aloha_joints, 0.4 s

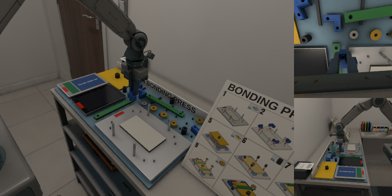R joints -17 43 -23 94 21 47 -16, 611 11 898, 0 0 -100, 3 -100 0, 15. Torso joints 527. Base. Camera 162 -456 1323, 62 53 -58, 69 -72 7
[-0.296, 0.746, -0.395, 1.645, 0.359, 0.821, -0.281, 0.13, 0.527, 0.000, 0.000, 0.000]

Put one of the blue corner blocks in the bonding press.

[-0.292, 0.535, -0.420, 2.068, 0.369, 0.611, -0.355, 0.00, 0.528, 0.000, 0.000, 0.000]
